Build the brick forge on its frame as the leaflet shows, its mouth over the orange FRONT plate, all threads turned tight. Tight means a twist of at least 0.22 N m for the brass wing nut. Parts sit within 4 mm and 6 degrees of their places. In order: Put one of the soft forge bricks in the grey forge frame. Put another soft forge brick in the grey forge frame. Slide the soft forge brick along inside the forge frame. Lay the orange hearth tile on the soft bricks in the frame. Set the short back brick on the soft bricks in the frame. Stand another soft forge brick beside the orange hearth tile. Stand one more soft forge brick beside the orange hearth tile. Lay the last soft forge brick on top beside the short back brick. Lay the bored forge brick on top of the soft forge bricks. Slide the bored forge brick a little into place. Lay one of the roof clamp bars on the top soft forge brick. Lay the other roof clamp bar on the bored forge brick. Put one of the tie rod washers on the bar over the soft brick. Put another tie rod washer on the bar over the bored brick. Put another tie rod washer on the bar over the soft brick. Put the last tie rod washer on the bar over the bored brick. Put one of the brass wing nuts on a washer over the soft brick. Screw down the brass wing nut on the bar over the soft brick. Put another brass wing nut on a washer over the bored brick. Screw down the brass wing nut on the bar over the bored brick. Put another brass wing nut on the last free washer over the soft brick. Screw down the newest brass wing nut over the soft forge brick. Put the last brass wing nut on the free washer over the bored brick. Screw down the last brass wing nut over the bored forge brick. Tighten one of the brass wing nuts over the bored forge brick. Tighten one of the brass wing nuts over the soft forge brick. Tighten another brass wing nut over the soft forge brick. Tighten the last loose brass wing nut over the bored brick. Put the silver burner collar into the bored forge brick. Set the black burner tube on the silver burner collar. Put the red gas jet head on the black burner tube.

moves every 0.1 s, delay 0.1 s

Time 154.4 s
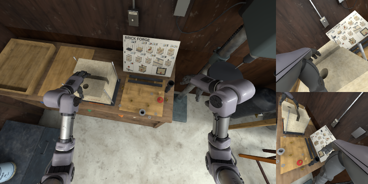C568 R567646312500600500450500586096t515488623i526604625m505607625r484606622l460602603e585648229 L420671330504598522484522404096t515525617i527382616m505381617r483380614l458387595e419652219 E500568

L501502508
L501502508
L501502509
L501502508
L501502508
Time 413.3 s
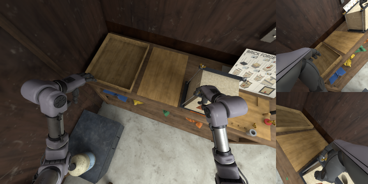C569 R585660304500600500499500600022t515518624i522568625m505544574r489540566l473538559e591645205 L432643308500600500450500414096t515525617i527382616m505381617r483381614l458387595e415645225 E500568

R504500512i501508501
R508500509i501509501
R511500506i501508501
R513500502i501506501
R514500498
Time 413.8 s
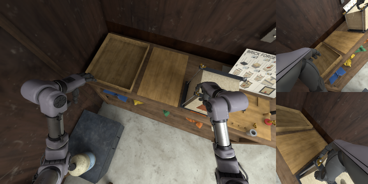C569 R588660309499600500498500600026t515518624i523576626m505544574r489540566l473538559e592644210 L432643308500600500450500414096t515525617i527382616m505381617r483381614l458387595e415645225 E500568

R513500495i500502500
R511500491
R508501488i500497499
R505501487i500495499
R500500487i499493499
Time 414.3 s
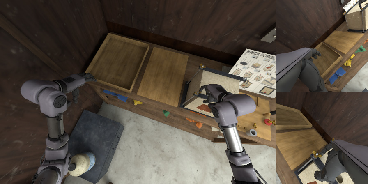C569 R593660305500600500499500600029t515518624i524581626m505544574r489540566l473538559e603638204 L432643308500600500450500414096t515525617i527382616m505381617r483381614l458387595e414645225 E500568

R496500489i499492499
R494500491i499491499
R496500495i499491500
Ri499493500
hold
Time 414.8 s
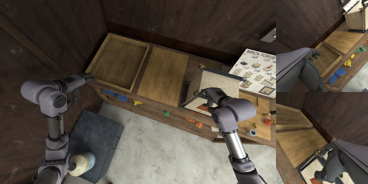C569 R592660301500600500499500600025t515518624i523573625m505544574r489540566l473538559e606636199 L432643308500600500450500414096t515525617i527382616m505381617r483381614l458387595e414645225 E500568

hold
R495501498i500499500
R490501498i500501500
R487501500i500502500
R488501504
